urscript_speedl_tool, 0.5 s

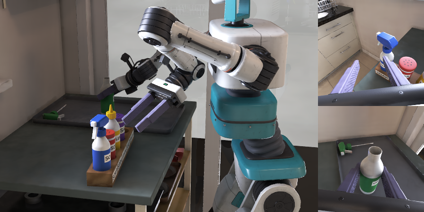R -213 585 1914, -66 54 53, 63 1 78, 52. L -76 509 1380, -70 53 -48, -57 0 82, 65. Base. Camera 701, 0 31 95, 100 0 0

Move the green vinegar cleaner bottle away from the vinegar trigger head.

speedl(in_tool([-0.077, -0.012, -0.044, -0.09, 0.03, 0.07]), a=5) # right
rq_move(174) # right
speedl(in_tool([0.000, 0.000, 0.000, 0.00, 0.00, 0.00]), a=5) # left
rq_move(126) # left
set_base([0.000, 0.000, 0.000])
